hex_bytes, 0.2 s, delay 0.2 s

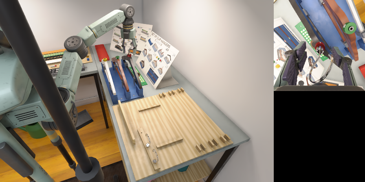R -62 444 975, 0 100 0, -96 0 27, 62. Base. Camera 681, -2 63 77, 100 3 0

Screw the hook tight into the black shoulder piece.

8007FF8017FF7FC3007C1800800800
